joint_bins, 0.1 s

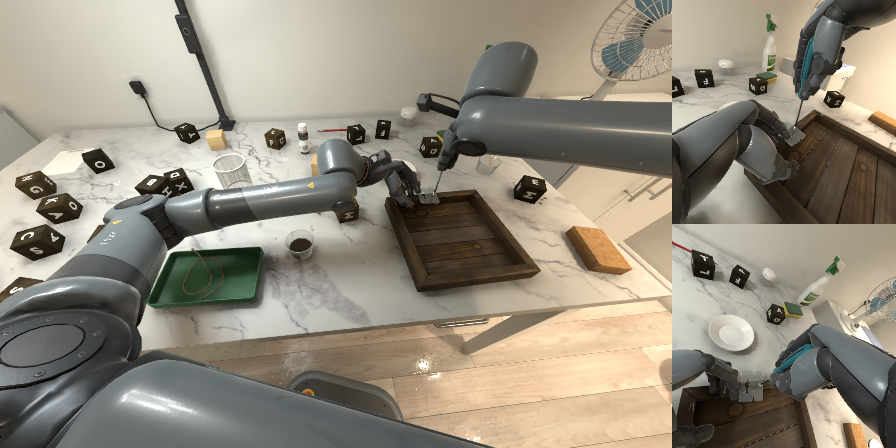R joints 101 68 -91 116 70 -75 89, 611 -135 137, 0 -1 -100, 96 -26 0, 1, tips 25 36 122, 25 62 126, 6 46 119, -14 43 56. L joints 52 49 -57 116 51 -40 83, 561 -73 66, -14 -71 -69, -98 22 -3, 34, tips 17 -22 124, 26 -72 125, 6 -72 124, -15 -72 121. Torso joints 438. Base. Head 13 50. Camera 124 17 439, 63 14 -76, 22 -98 0

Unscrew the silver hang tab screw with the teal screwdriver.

130 119 128 122 130 112 150 2 128 128 128 128 128 128 128 128 128 128 128 128 128 128 128 128 128 128 128 92 128 128 128 128 128 128 128 128 128 128 128 128 128 128 128 128 128 128
